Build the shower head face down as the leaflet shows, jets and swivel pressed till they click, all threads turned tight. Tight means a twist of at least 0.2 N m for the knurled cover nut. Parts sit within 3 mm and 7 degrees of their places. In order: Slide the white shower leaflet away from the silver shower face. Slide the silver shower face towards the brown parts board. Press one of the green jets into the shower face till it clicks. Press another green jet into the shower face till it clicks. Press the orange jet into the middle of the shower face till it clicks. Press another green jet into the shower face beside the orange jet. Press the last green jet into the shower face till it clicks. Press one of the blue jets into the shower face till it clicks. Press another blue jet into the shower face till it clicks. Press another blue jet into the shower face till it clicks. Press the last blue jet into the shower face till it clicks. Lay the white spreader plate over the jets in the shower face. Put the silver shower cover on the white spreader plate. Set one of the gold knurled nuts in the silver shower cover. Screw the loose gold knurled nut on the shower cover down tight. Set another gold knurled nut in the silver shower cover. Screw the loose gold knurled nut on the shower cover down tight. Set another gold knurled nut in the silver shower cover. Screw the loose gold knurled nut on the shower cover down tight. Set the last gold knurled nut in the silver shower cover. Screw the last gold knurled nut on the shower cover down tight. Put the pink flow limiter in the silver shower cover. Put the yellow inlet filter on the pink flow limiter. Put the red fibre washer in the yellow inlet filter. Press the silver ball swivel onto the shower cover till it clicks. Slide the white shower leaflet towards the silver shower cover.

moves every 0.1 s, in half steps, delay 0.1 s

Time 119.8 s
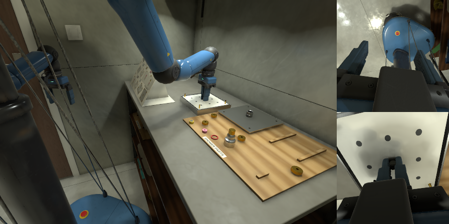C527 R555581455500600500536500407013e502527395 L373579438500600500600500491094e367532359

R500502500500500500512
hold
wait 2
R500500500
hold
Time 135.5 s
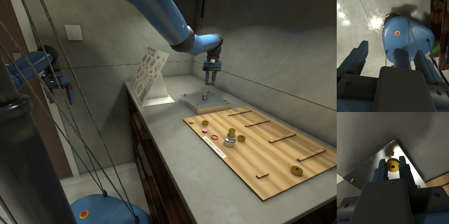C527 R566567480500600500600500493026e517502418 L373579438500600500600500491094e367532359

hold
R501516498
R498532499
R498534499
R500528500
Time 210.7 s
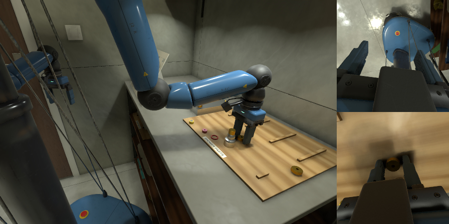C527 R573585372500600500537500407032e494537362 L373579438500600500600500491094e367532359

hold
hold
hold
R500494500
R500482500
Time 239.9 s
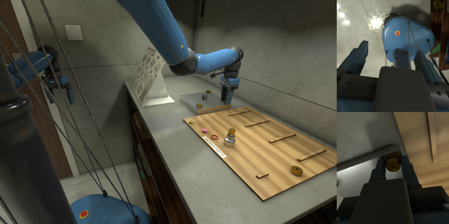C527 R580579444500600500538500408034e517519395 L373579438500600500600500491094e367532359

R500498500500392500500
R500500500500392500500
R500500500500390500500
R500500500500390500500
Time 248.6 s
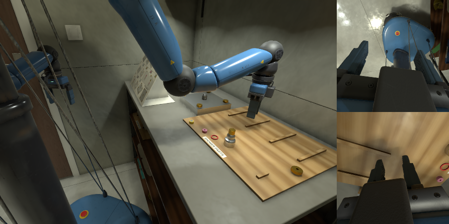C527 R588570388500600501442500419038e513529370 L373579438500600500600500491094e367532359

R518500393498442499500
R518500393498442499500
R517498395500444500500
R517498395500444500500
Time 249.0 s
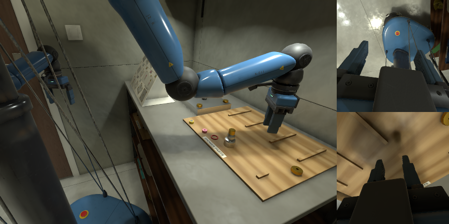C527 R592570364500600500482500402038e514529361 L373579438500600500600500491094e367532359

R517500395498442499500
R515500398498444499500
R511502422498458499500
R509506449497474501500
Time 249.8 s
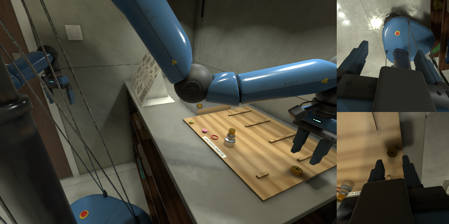C527 R597571334500600500537500407038e520525350 L373579438500600500600500491094e367532359

R500502500
R500518500
R499536502
R499552502
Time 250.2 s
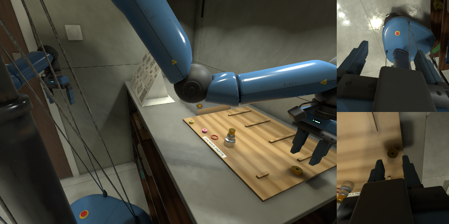C527 R597572334500600500537500407038e520525350 L373579438500600500600500491094e367532359

R499558502
R500546500
R500526500
R500510500
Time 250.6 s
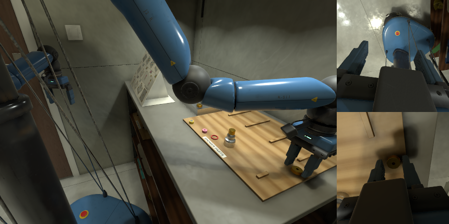C527 R597584334499600500537500407038e519526350 L373579438500600500600500491094e367532359

hold
hold
R500500500500500500462
hold
hold
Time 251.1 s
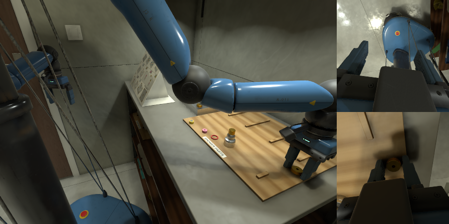C527 R597585334500600500537500407038e519526350 L373579438500600500600500491094e367532359

hold
hold
hold
R500496500
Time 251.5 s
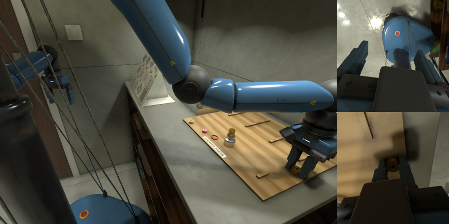C527 R597585334500600500537500407026e519526350 L373579438500600500600500491094e367532359

R500486500
R500476500
R500468500
R498460503
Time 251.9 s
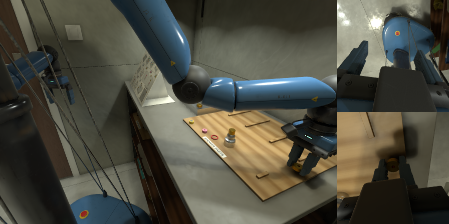C527 R597582334500600500537500407026e519526350 L373579438500600500600500491094e367532359

R489446521500496500500
R478442543500488500500
R466458566500480500500
R457480584502476501500
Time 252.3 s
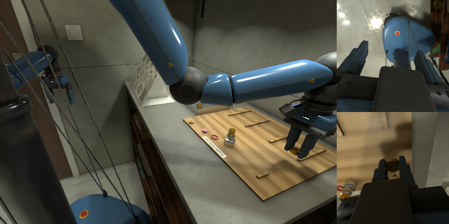C527 R593570343500600500545500411026e515528354 L373579438500600500600500491094e367532359

R452492591502474501500
R451496592500474500500
R453500593500474500500
R454500592501474498500
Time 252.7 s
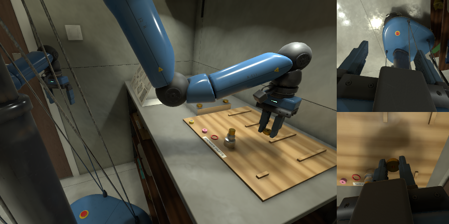C527 R583569361501600500560499420026e508532359 L373579438500600500600500491094e367532359

R454498592502474497500
R454498592502474497500
R454498592502474497500
R454498592501474498500
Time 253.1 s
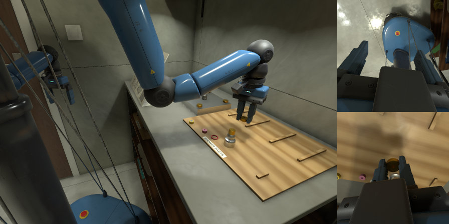C527 R573568381503600500575498434026e498535365 L373579438500600500600500491094e367532359

R454498592501474498500
R454498592501474498500
R454498592503476499500
R453498593502476501500
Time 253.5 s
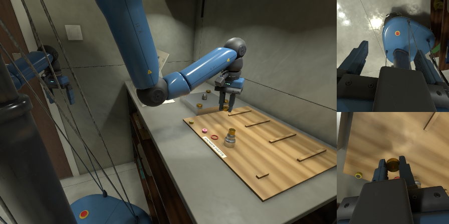C527 R561568404505600502587497452026e492537370 L373579438500600500600500491094e367532359

R453498593502474501500
R454498592502474501500
R452498591502474501500
R452498591499474502500
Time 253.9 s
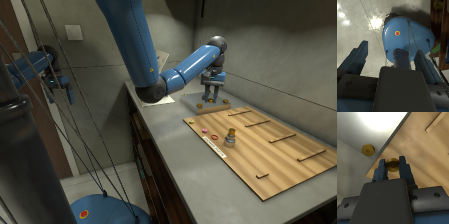C527 R551568425504600503595497470026e490536375 L373579438500600500600500491094e367532359

R454496592499474502500
R454496592499474502500
R452498591498474503500
R452498591497474505500
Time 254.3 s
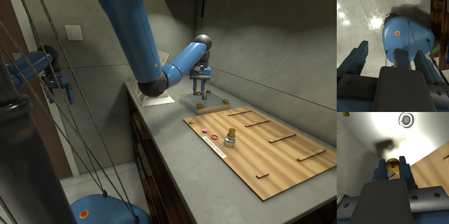C527 R541567443502600501599498488026e491535382 L373579438500600500600500491094e367532359

R454496589498476503500
R457496584499478502500
R466498566502482501500
R477498544502486501500
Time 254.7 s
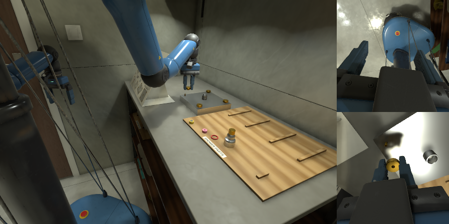C527 R531567463500600500600500507026e492529396 L373579438500600500600500491094e367532359

R489498521
hold
hold
hold
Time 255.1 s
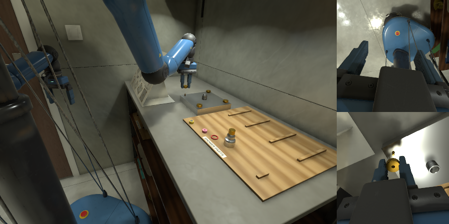C527 R529567466500600500599500510026e492528398 L373579438500600500600500491094e367532359

hold
R500516500
R500534500
R500536500
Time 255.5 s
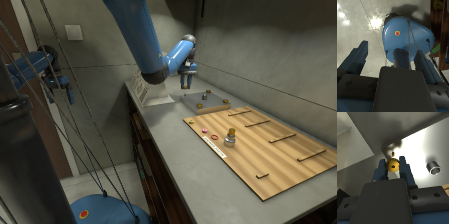C527 R529570466500600500600500510026e492529398 L373579438500600500600500491094e367532359

R502530501
R500522500
R500516500
R500514500
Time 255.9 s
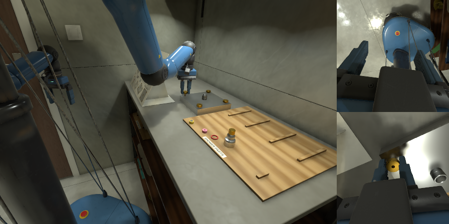C527 R529576466500600500600500510026e492529397 L373579438500600500600500491094e367532359

R500512500
R500506500
R500502500
hold
hold
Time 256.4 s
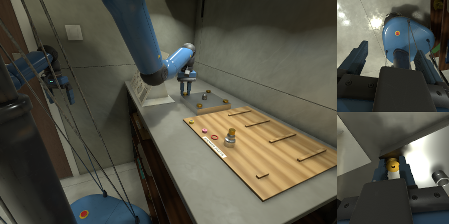C527 R529578466500600500600500510026e492529397 L373579438500600500600500491094e367532359

R500502500500548500500
R500502500500598500500
R500502500500614500500
R500502500500614500500
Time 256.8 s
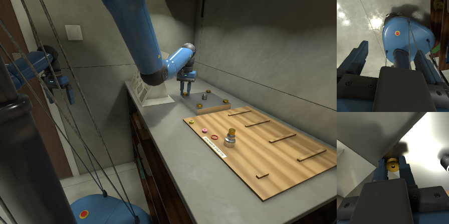C527 R529578466500600500589500454026e491529397 L373579438500600500600500491094e367532359

R500502500500616500500
R500502500500616500500
R500502500500616500500
R500502500500616500500
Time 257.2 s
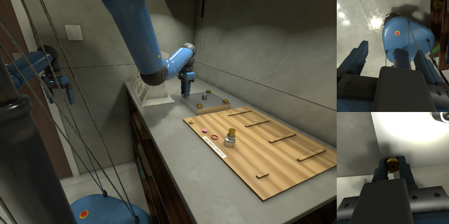C527 R529578466500600500521500402026e491529397 L373579438500600500600500491094e367532359

R500502500500616500500
R500502500500616500500
R500502500500616500500
R500500500500616500500
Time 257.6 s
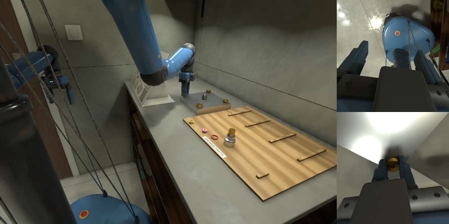C527 R529578466500600500438500422026e491529397 L373579438500600500600500491094e367532359

R500500500500614500500
R500500500500614500500
R500500500500616500500
R500500500500608500510
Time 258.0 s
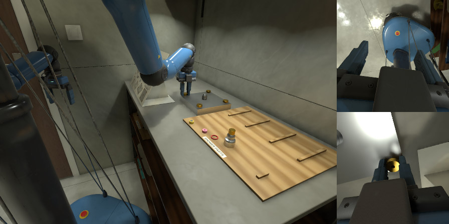C527 R529578466500600500401500487026e491529397 L373579438500600500600500491094e367532359

R500500500500566500508
hold
hold
R500500500500500500500
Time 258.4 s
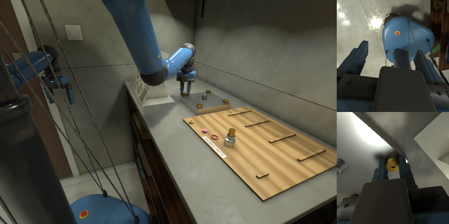C527 R529578466500600500404500527026e491529397 L373579438500600500600500491094e367532359

hold
hold
hold
R500500500500492500500
R500502500500454500500
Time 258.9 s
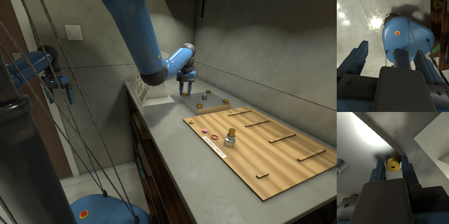C527 R529578466500600500404500527034e491529397 L373579438500600500600500491094e367532359

R500504500500412500500
R500502500500394500500
R498500499500392500500
R500500500500392500500
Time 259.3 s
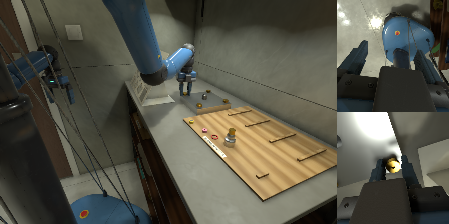C527 R529579466500600500404500472034e491529397 L373579438500600500600500491094e367532359

R500500500500392500500
R500498500500392500500
R500498500500392500500
R500500500500392500500
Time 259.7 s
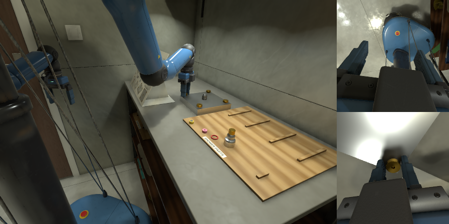C527 R529579466500600500456500410034e491529396 L373579438500600500600500491094e367532359

R500500500500392500500
R498500499500392500500
R500500500500390500500
R500500500498390499500
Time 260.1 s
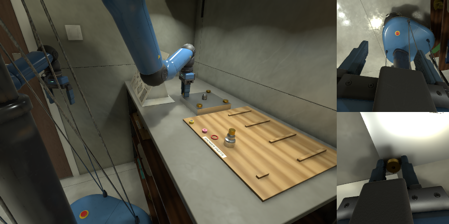C527 R529579466500600501536500407034e491530396 L373579438500600500600500491094e367532359

R500498500498392499500
R500498500500392500500
R500500500500392500500
R501500498500392500500
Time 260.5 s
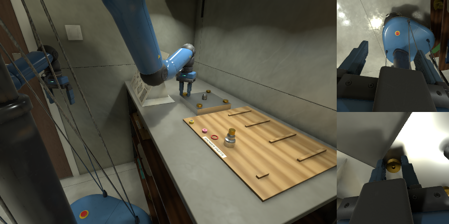C527 R529578466500600500594500465034e491529397 L373579438500600500600500491094e367532359

R500500500500392500500
R500500500500392500500
R498500499500390500500
R500498500500390500500
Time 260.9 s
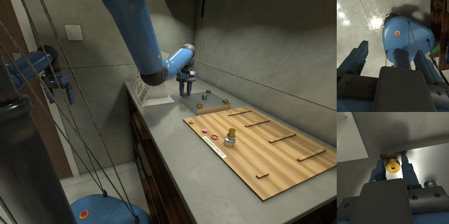C527 R529579466500600500584500555034e491529396 L373579438500600500600500491094e367532359

R500498500500392500500
R500500500500392500500
R500500500500392500500
R500500500500392500500
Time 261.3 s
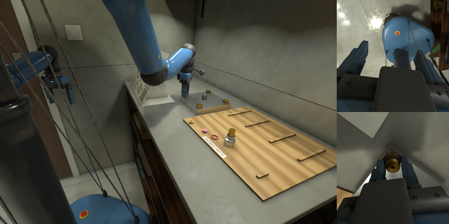C527 R529579466500600500516500599034e491529397 L373579438500600500600500491094e367532359

R500500500501392498500
R500498500501390498500
R498498499500398500500
R498500499500438500500
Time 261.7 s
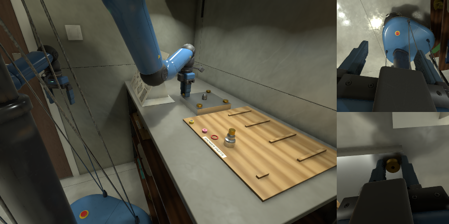C527 R529579466500600500446500584034e491529397 L373579438500600500600500491094e367532359

R500500500500480500500
hold
R500500500500500500500
hold
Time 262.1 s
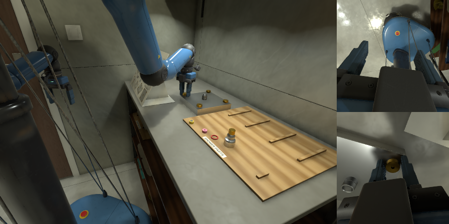C527 R529579466500600500425500566034e491529397 L373579438500600500600500491094e367532359

R501500498500500500466
hold
hold
hold
R500500500500508500500
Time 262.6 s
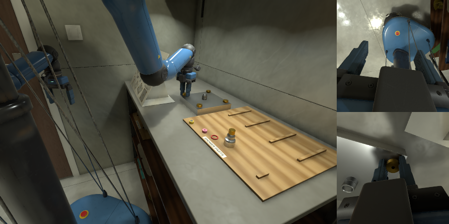C527 R529579466500600500425500566026e491529396 L373579438500600500600500491094e367532359

R500500500500546500500
R500500500500588500500
R500498500500606500500
R500498500500608500500
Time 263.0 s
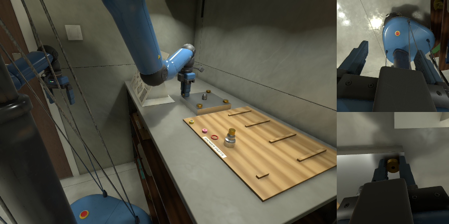C527 R529579466500600500461500592026e491529397 L373579438500600500600500491094e367532359

R500498500500608500500
R500498500500608500500
R500498500500608500500
R500498500500610500500
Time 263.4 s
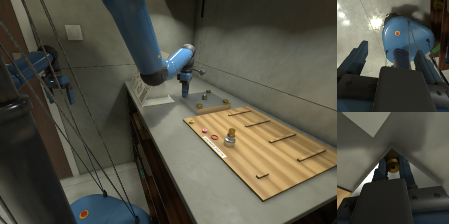C527 R529579466500600500551500586026e491529397 L373579438500600500600500491094e367532359

R500498500500610500500
R500498500500608500500
R500498500500608500500
R500498500500608500500
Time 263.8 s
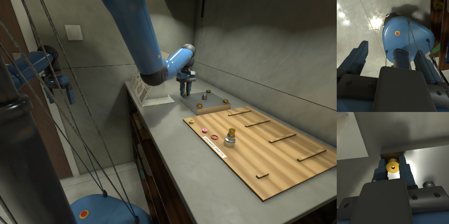C527 R529579466500600500598500520026e491529397 L373579438500600500600500491094e367532359

R500498500500608500500
R500498500500610500500
R500498500500610500500
R500498500500608500500
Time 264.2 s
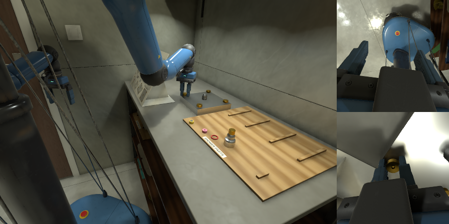C527 R529579466500600500580500440026e491529397 L373579438500600500600500491094e367532359

R500498500500608500500
R500498500500608500500
R500498500500608500500
R500498500500610500500
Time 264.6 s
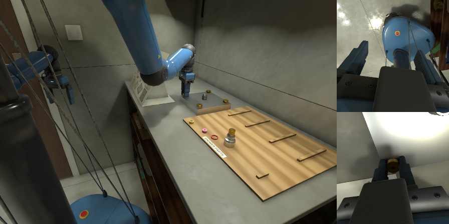C527 R529579466500600500521500402026e491529397 L373579438500600500600500491094e367532359

R500498500500610500500
R500498500500608500500
R500498500500608500500
R500498500500608500500
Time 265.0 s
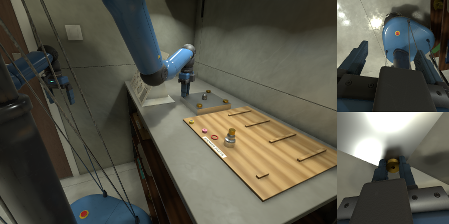C527 R529579466500600500441500419026e491529397 L373579438500600500600500491094e367532359

R500498500500608500500
R500498500500610500500
R500498500500610500500
R500498500500602500510
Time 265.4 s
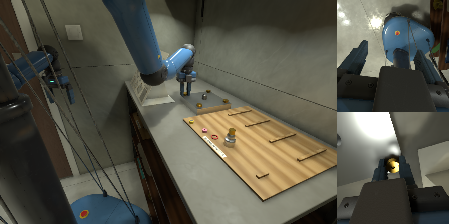C527 R529579466500600500401500490026e491529396 L373579438500600500600500491094e367532359

R500498500500562500508
R500498500500520500500
hold
R498498499500492500500
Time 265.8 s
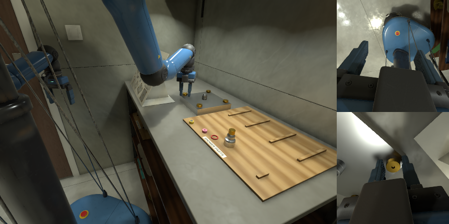C527 R529579466500600500404500527034e491529397 L373579438500600500600500491094e367532359

R498500499500454500500
R500500500500412500500
R500500500500394500500
R500500500500392500500
